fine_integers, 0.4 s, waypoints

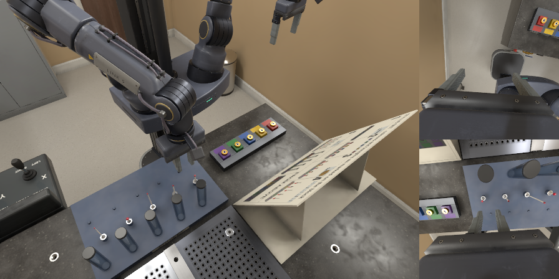R 438 -265 120, 0 1 -100, -12 -99 -1, 29. L 311 301 239, 0 0 -100, 0 -100 0, 110. Base. Camera 762 -464 664, -48 43 -77, 67 74 0
43829,-26497,11984,-31302,1847,5,2882,31079,30067,23922,31414,-2,-31,11000,0,0,0

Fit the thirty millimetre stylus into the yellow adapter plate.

43387,-41415,13891,-31338,1870,6,2882,31081,30061,23931,31422,-1,-13,11000,3,2,3
